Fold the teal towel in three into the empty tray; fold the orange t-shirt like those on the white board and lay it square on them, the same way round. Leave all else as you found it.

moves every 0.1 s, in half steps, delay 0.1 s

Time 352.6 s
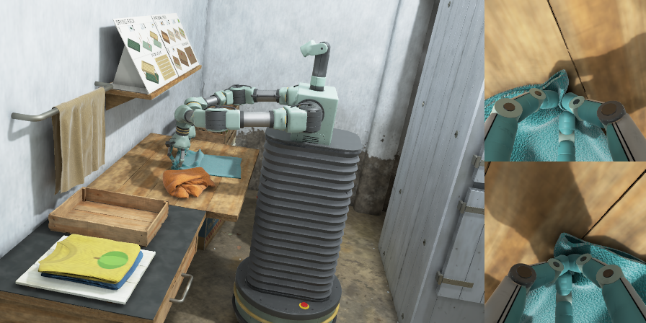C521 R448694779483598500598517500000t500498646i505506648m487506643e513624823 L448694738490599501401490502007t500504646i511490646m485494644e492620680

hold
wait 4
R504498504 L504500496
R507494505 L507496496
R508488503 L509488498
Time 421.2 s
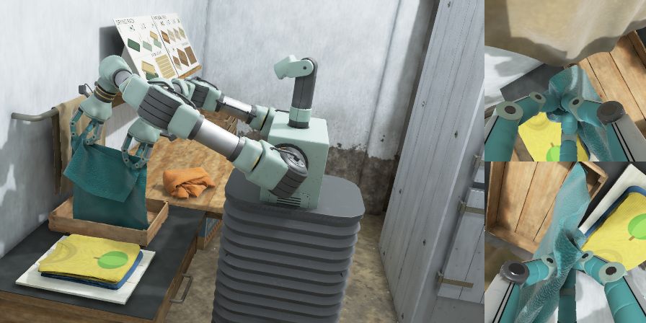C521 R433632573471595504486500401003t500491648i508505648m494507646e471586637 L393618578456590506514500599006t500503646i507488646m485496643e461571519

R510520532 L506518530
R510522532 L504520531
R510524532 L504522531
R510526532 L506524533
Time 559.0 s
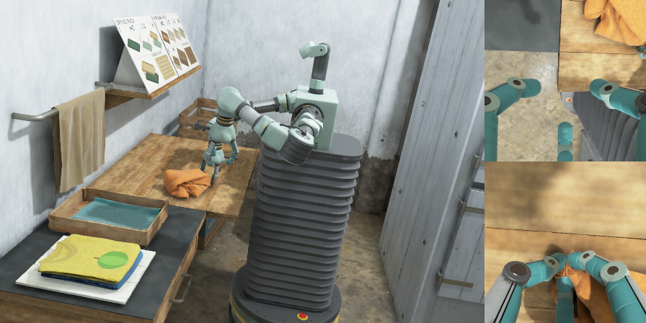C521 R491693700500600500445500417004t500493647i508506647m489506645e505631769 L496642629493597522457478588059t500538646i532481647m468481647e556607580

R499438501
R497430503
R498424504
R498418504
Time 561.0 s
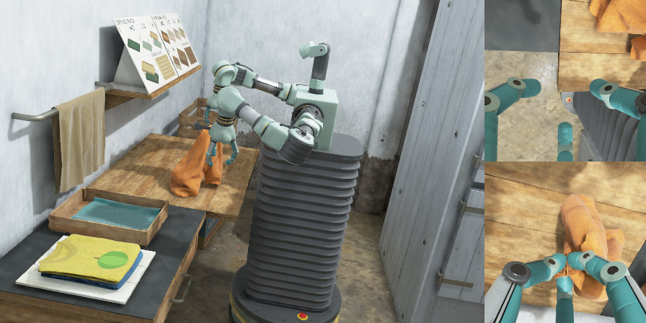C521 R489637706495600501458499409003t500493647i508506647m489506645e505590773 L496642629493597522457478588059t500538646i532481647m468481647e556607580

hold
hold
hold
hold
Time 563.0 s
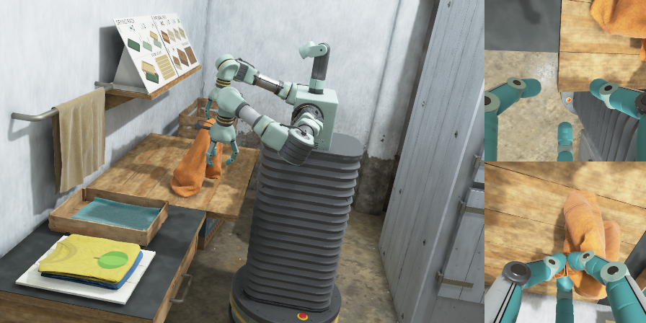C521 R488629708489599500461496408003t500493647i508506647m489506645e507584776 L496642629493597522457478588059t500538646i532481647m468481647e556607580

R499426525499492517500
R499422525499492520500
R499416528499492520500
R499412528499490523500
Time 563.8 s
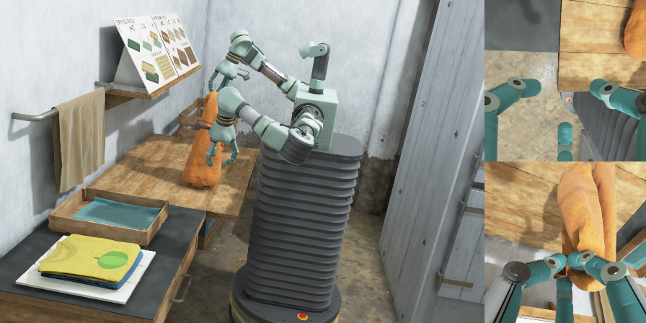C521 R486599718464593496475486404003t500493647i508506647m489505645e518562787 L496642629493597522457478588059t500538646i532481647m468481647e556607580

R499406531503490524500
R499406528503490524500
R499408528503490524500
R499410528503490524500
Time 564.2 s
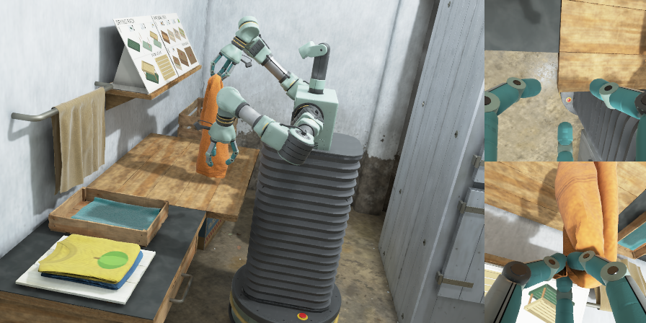C521 R485582723451587495483485403003t500493647i508506647m489505645e525553792 L496642629493597522457478588059t500538646i532481647m468481647e556607580

R499414528503490524500
R499418525502490523500
R500422524503490521500
R499426523502492520500
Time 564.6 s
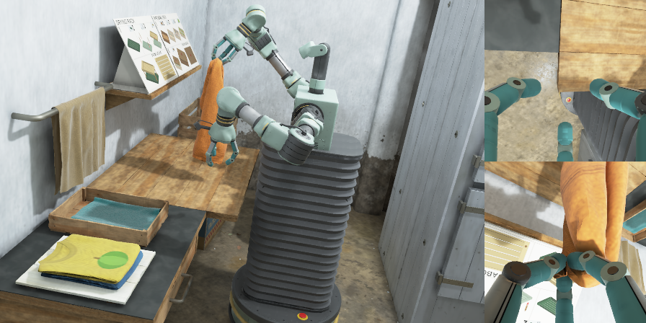C521 R484567727439579493492484402003t500493647i508506647m489505645e531547795 L496642629493597522457478588059t500538646i532481647m468481647e556607580

R500432521503492519500
R501440518502494517500
R501446518502494514500
R501456516501496513500
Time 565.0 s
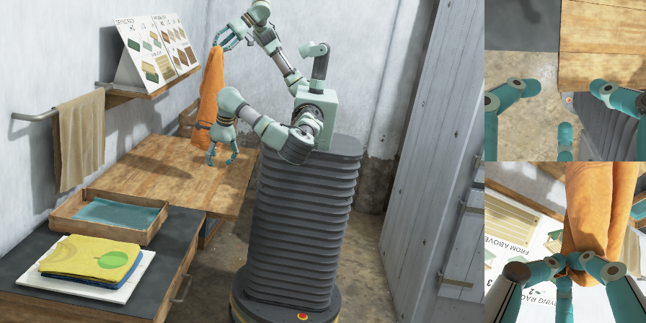C521 R483555730431572491498486401003t500494647i508506647m489505645e536543798 L496642629493597522457478588059t500538646i532481647m468481647e556607580

R501464513501496510500
R502478509
hold
hold
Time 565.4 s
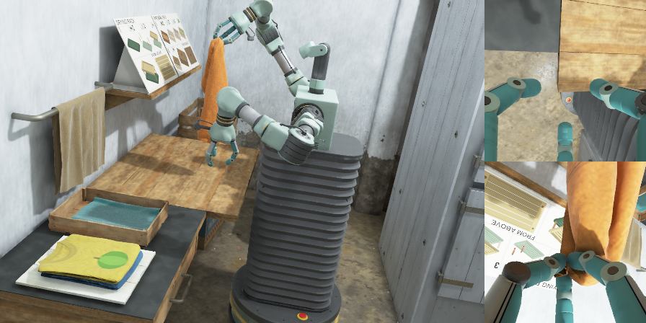C521 R482550732428568490501486401003t500494646i508506647m489505645e538542798 L496642629493597522457478588059t500538646i532481647m468481647e556607580

hold
hold
R504496502
hold
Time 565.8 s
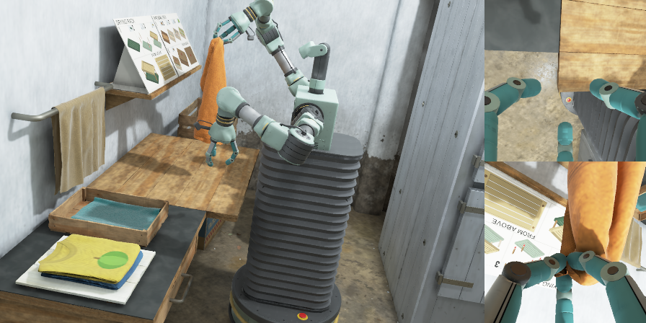C521 R482549732428568490501486401003t500494646i508506647m489505645e538542798 L496642629493597522457478588059t500538646i532481647m468481647e556607580

hold
hold
hold
R503498503
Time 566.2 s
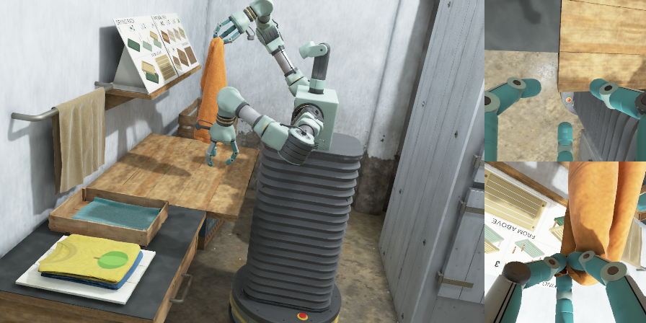C521 R482549732428568490501486401003t500494647i508506647m489505645e538542798 L496642629493597522457478588059t500538646i532481647m468481647e556607580

hold
hold
hold
hold
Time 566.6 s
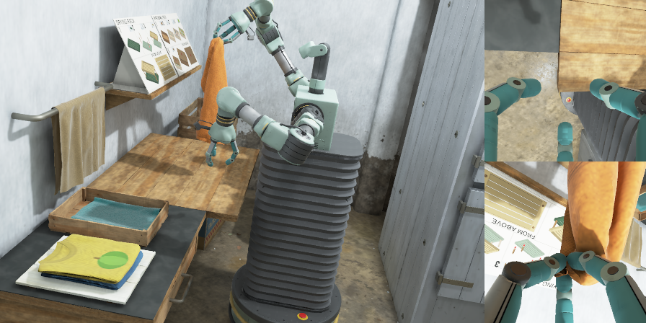C521 R482549732428568490501486401003t500494647i508506647m489505645e538542798 L496642629493597522457478588059t500538646i532481647m468481647e556607580

hold
hold
hold
hold
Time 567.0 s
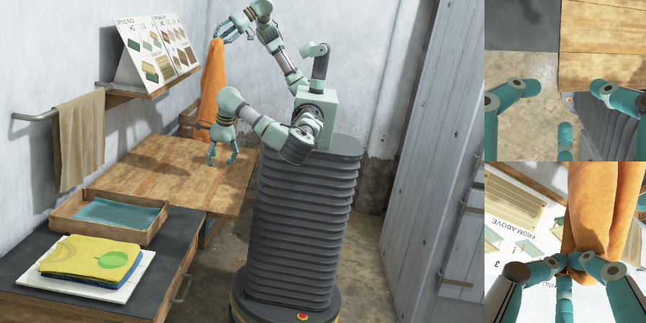C521 R482549732428568490501486401003t500494647i508506647m489505645e538542798 L496642629493597522457478588059t500538646i532481647m468481647e556607580

hold
hold
hold
hold
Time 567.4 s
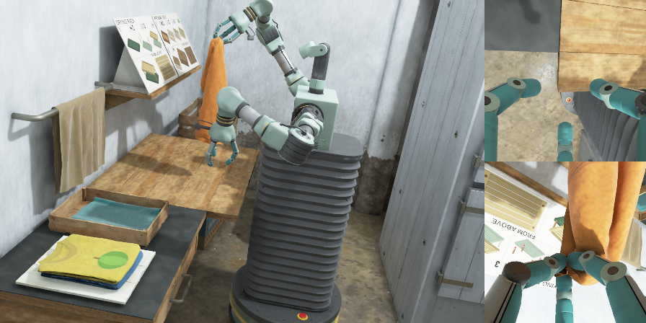C521 R482549732428568490501486401003t500494647i508506647m489505645e538542798 L496642629493597522457478588059t500538646i532481647m468481647e556607580

hold
hold
hold
hold
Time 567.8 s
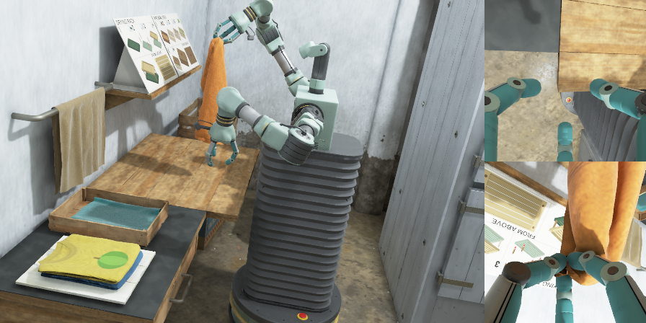C521 R482549732428568490501486401003t500494647i508506647m489505645e538542798 L496642629493597522457478588059t500538646i532481647m468481647e556607580

hold
hold
hold
hold
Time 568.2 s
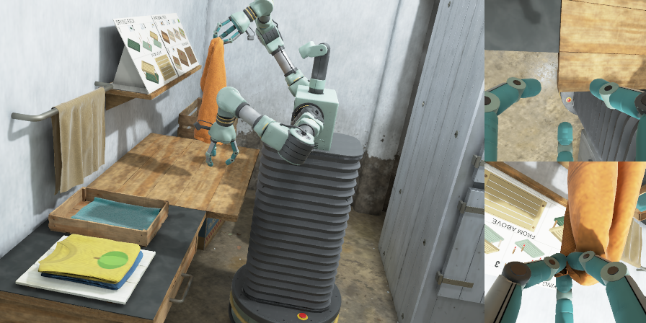C521 R482549732428568490501486401003t500494647i508506647m489505645e538542798 L496642629493597522457478588059t500538646i532481647m468481647e556607580

hold
hold
hold
hold
hold
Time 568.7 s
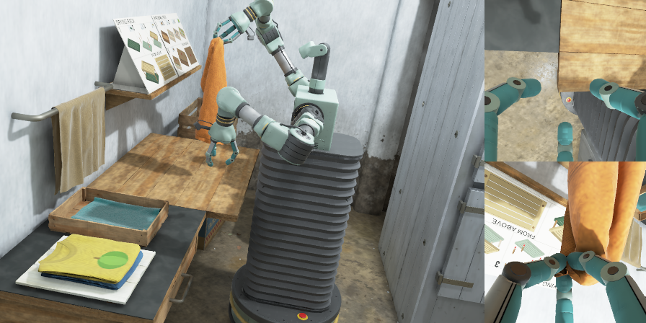C521 R482549732428568490501486401003t500494647i508506647m489505645e538542798 L496642629493597522457478588059t500538646i532481647m468481647e556607580

hold
hold
hold
R503500500504492502500
R502502496510486502500
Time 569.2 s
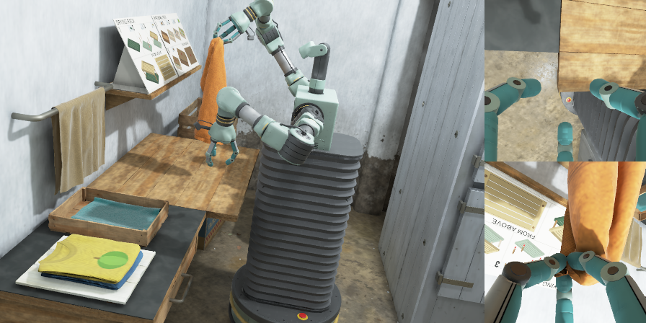C521 R482549732428568490502487401003t500494647i508506647m489505645e538542798 L496642629493597522457478588059t500538646i532481647m468481647e556607580

R500504494513480502500
R500504494515478502500m529485477
R499504493515476502500
R500504492517476504500
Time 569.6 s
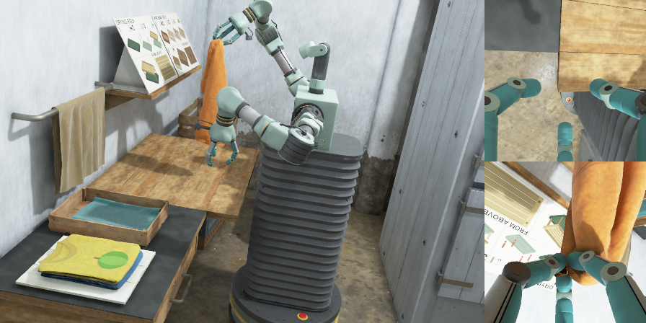C521 R482550730428568487515496401003t500494646i508506647m489505645e537543799 L496642629493597522457478588059t500538646i532481647m468481647e556607580

R500506492518476502500
R500506492520476504500
R500506492520474504500
R499506490520474504500
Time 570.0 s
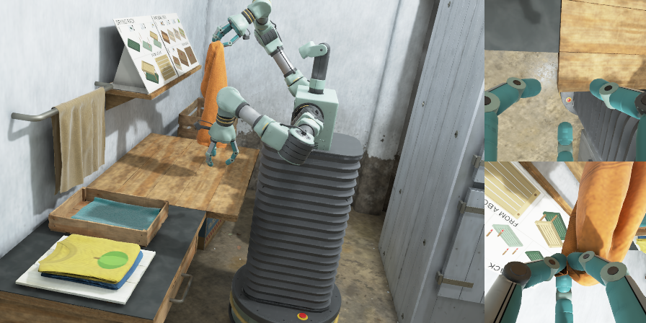C521 R481552728429569484528507404003t500494646i508506647m488505645e536543799 L496642629493597522457478588059t500538646i532481647m468481647e556607580

R499506490520472504500
R499508490518472502500
R499508490520470504500
R499508487521470502500
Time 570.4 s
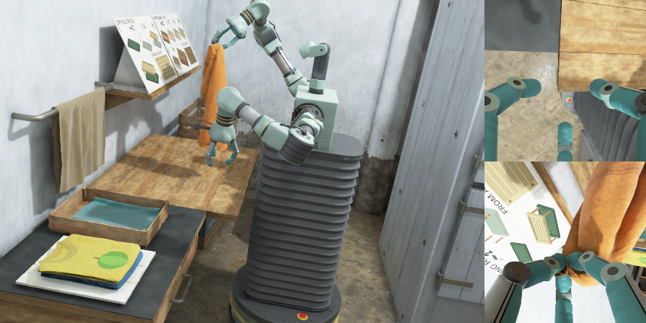C521 R480554726431570480546520413003t500494646i507506647m488504645e535545799 L496642629493597522457478588059t500538646i532481647m468481647e556607580

R499508487522470504500
R499508487522470504500
R499508487522468504500
R498508486522468504500
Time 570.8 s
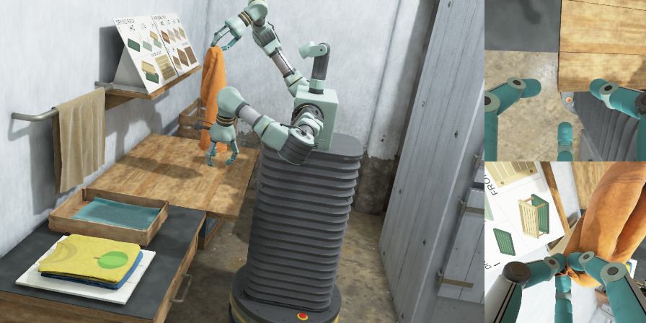C521 R480556723434571477560533427003t500494646i507506647m488504645e534545797 L496642629493597522457478588059t500538646i532481647m468481647e556607580

R498508486522468504500
R498510486522468504500
R498510486522468504500
R498510486524468502500
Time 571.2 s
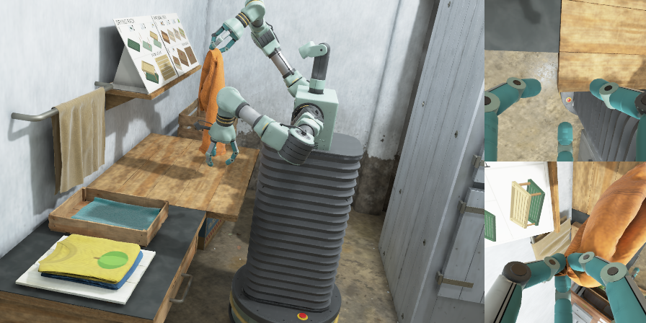C521 R479558720437573475572543446003t500494646i507507647m488504645e533546796 L496642629493597522457478588059t500538646i532481647m468481647e556607580

R499510484525468504500
R499510484525466504500
R499510484524466505500
R496510484522466504500
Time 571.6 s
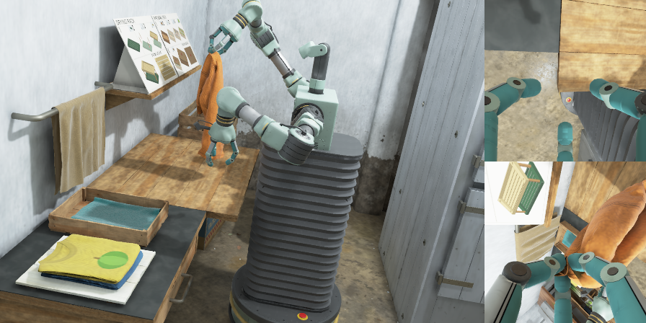C521 R478561716441576474580552470003t500494646i507507647m488504645e532546793 L496642629493597522457478588059t500538646i532481647m468481647e556607580

R496512484522466507500
R498512483521466508500
R499512484519466512500
R499510484516464512500
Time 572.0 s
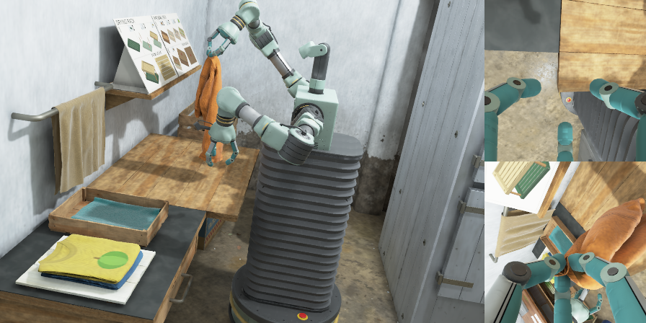C521 R477563713443577472581558495003t500494646i506507647m488503645e530547791 L496642629493597522457478588059t500538646i532481647m468481647e556607580

R499512484516464512500
R498512483516464512500
R498512483519466512500
R497512481519466512500
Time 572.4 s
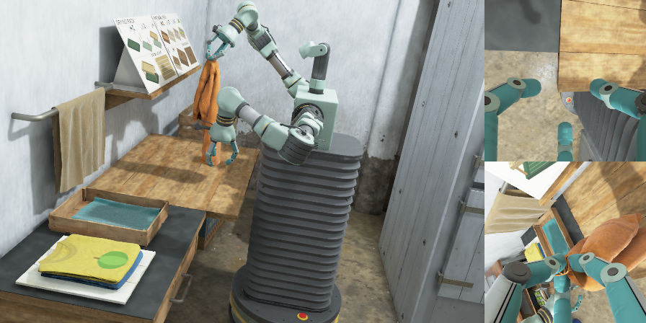C521 R476566710444576468576563516003t500494646i506507647m487503645e529548791 L496642629493597522457478588059t500538646i532481647m468481647e556607580

R498512483518466511500
R498512483516466512500
R498512483516466512500
R498512483516466512500
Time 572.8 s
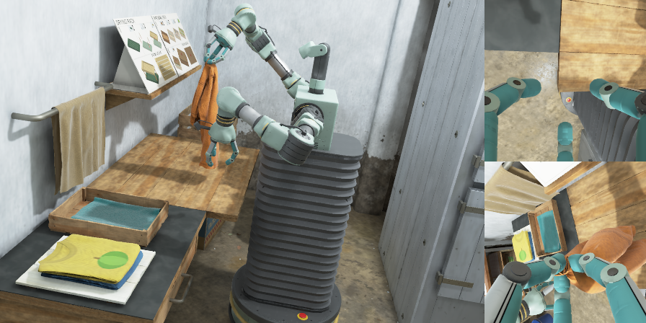C521 R475568706446576465566565539003t500494646i506507647m487503645e527550789 L496642629493597522457478588059t500538646i532481647m468481647e556607580

R498512483517468509500
R498512483515468511500
R498512483515468511500
R498512483515470511500
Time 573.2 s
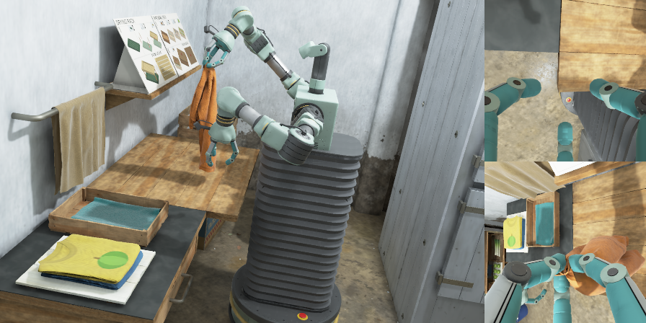C521 R474571703448576462551564558003t500494646i506508647m487503645e525552788 L496642629493597522457478588059t500538646i532481647m468481647e556607580

R499510484515470511500
R499510484515472511500
R499510484515472511500
R499510484514472509500
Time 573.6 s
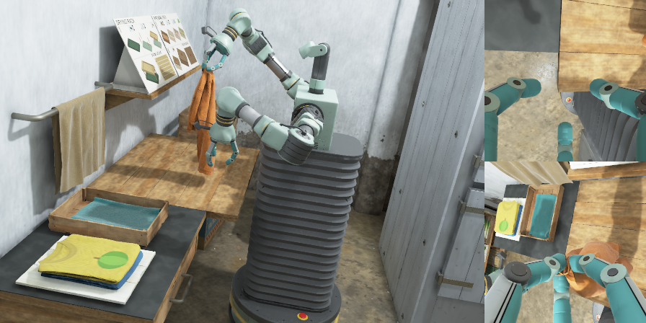C521 R473573699450577460535560572003t500494646i505508647m487502645e524553786 L496642629493597522457478588059t500538646i532481647m468481647e556607580

R499510484514474509500
R498510486512474508500
R498510486512476508500
R499508487512476508500
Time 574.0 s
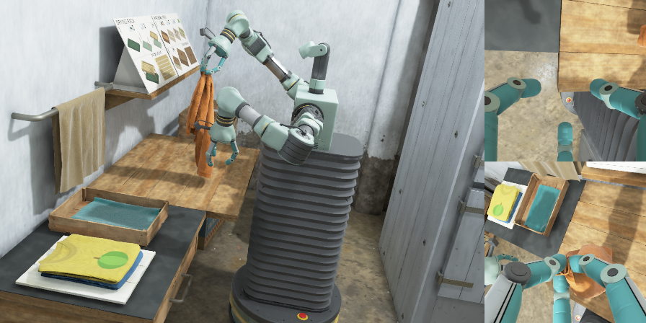C521 R473576696453578458519555581003t500494646i505508647m487502645e523554783 L496642629493597522457478588059t500538646i532481647m468481647e556607580

R499508487512478508500
R501508489510480508500
R502504493507486505500
hold
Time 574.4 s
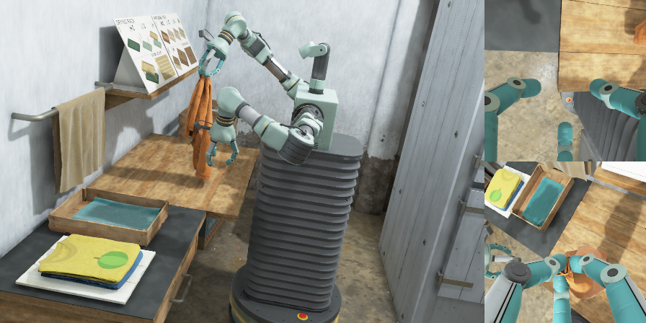C521 R472578693456579458505549587003t500494646i505508647m487502645e522555780 L496642629493597522457478588059t500538646i532481647m468481647e556607580

hold
hold
hold
hold
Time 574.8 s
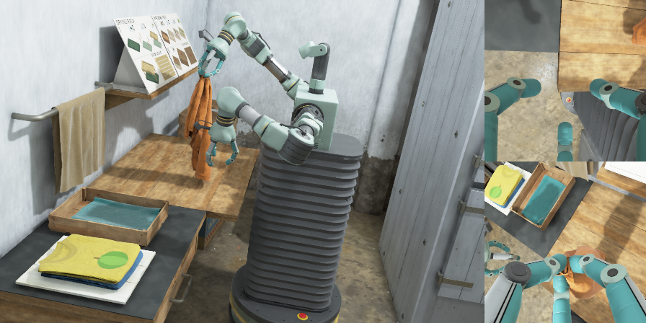C521 R472578693456579458504549587003t500494646i505508647m487502645e522555780 L496642629493597522457478588059t500538646i532481647m468481647e556607580

hold
hold
hold
hold
hold
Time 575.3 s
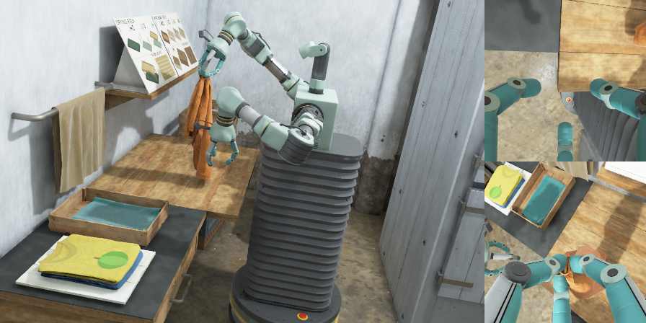C521 R472578693456579458504549587003t500494646i505508647m487502645e522555780 L496642629493597522457478588059t500538646i532481647m468481647e556607580

hold
hold
hold
hold
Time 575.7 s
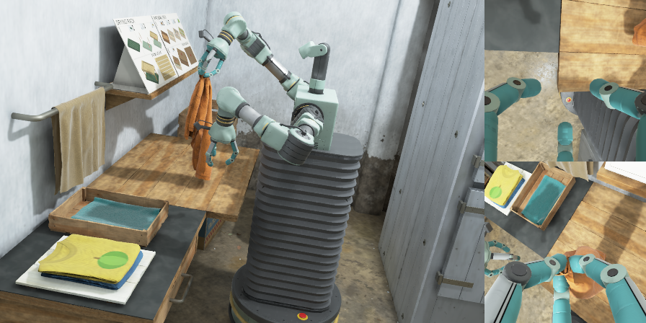C521 R472578693456579458504549587003t500494646i505508647m487502645e522555780 L496642629493597522457478588059t500538646i532481647m468481647e556607580

hold
L501496501501494499500t500499500i498502500m502501500
L501496501504490496500t500495499i493504498m507504498
L501496501507484493500t500499500i498502500m502501500
L501494501510482491500i501499500m499499500
L500494500512480489500
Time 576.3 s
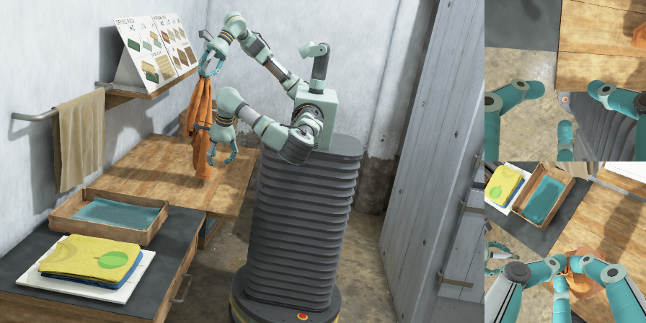C521 R472578693456579458504549587003t500494646i505508647m487502645e522555780 L496642629494597523452477585050t500535646i528484646m472484646e556607580

L499492501512478489500
L497490503512476489500
L497488503513472488500
L496486501515472486500
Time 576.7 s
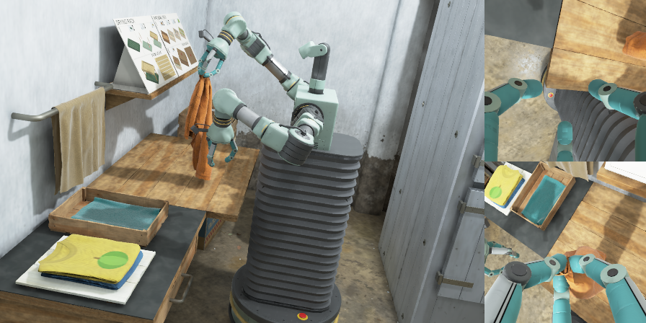C521 R472578693456579458504549587003t500494646i505508647m487502645e522555780 L495641629497595531438474574056t500536646i531482646m469482646e556607580

L494484503516470485500
L491482502516468485500
L491480502516468485500
L491476502518466484500
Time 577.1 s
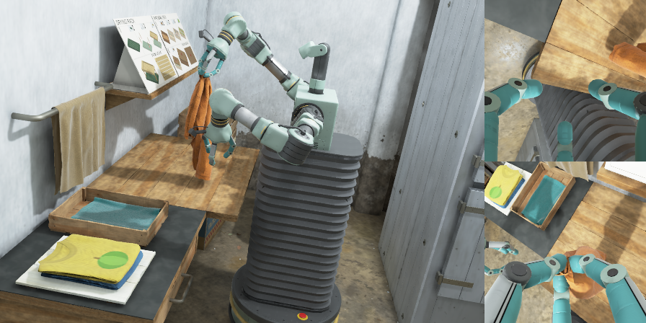C521 R472578693456579458504549587003t500494646i505508647m487502645e522555780 L493638629499592540422474558056t500536646i531482646m469482646e556607580

L491474505518466484500
L490470507519464482500
L488468505519464482500
L487466504519464482500
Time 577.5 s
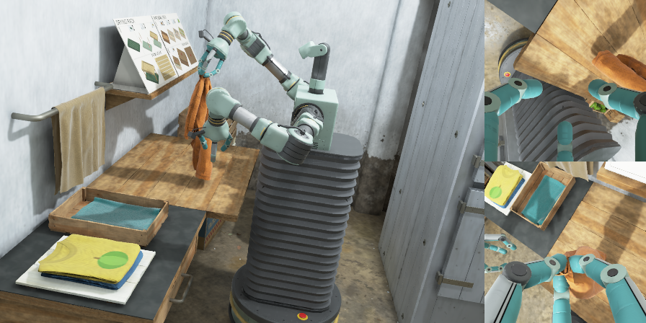C521 R472578693456579458504549587003t500494646i505508647m487502645e522555780 L491634630499587550410478536056t500536646i531482646m469482646e555606581

L486466505519464482500
L485464508519462482500
L485462508519462482500
L487462509519462482500
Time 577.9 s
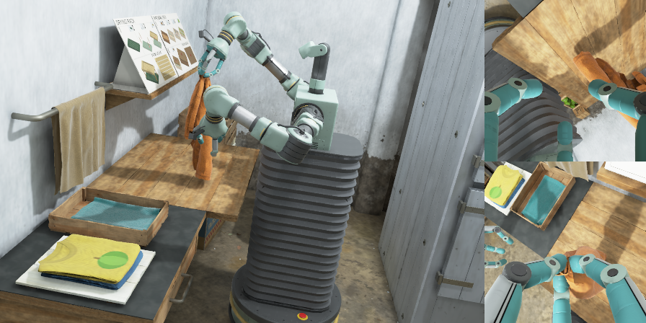C521 R472578693456579458504549587003t500494646i505508647m487502645e522555780 L488629631496581558402484515056t500536646i531482646m469482646e555606581

L485462508519464482500
L487462509519466482500
L485460511519470485500
L484458518524484491500
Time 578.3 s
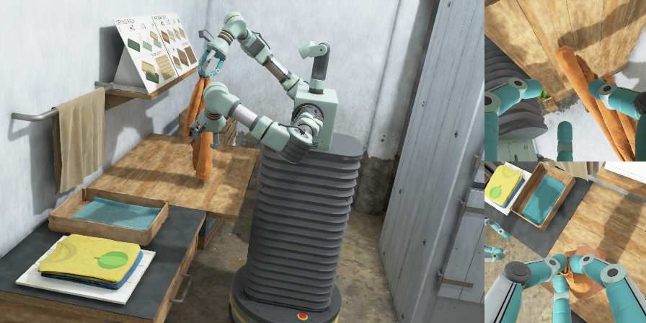C521 R472578693456579458504549587003t500494646i505508647m487502645e522555780 L485621632490573567401497489056t500536646i531482646m469482646e555605581

L482456525531498499500
L480452535535506503500
L480450543534508504500
L481446553532510506500
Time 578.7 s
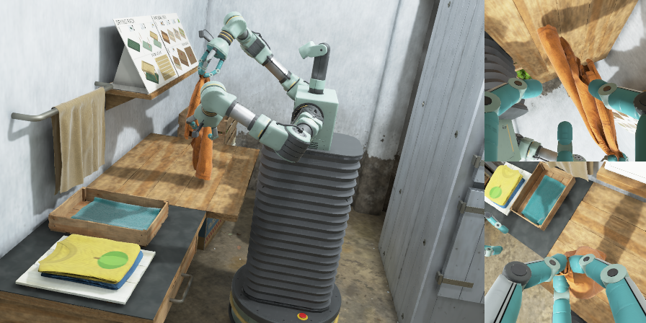C521 R472578693456579458504549587003t500494646i505508647m487502645e522555780 L481613637490560580401501486056t500536646i531482646m469482646e551604582

L481446556531510504500e467480514
L482446557528508504500e468482513
L481448556527506503500
L483452553525506504500
